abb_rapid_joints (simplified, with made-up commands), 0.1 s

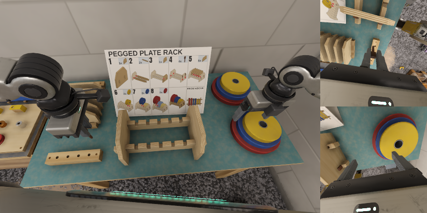R joints 54 66 -70 112 72 -83 36, 383 -301 158, 0 0 -100, 15 -99 0, 100. L joints 77 68 -93 142 75 -88 -7, 268 232 216, -1 6 -100, -99 -14 0, 16. Torso joints 472. Base. Head 4 56. Camera 111 5 593, 56 4 -83, 7 -100 0
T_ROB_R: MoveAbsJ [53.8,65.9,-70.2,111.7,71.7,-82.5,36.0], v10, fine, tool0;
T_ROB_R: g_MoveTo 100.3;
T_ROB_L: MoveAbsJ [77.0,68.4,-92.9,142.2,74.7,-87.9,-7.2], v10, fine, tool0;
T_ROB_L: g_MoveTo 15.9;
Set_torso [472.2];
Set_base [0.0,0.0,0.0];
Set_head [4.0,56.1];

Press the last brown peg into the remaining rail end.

T_ROB_R: MoveAbsJ [53.7,66.0,-70.2,111.6,71.7,-82.4,35.9], v10, fine, tool0;
T_ROB_L: MoveAbsJ [80.0,56.2,-90.1,139.2,80.1,-91.8,1.3], v500, fine, tool0;
T_ROB_L: g_MoveTo 0.0;
Set_base [-0.1,0.0,0.0];
Set_head [3.9,56.0];
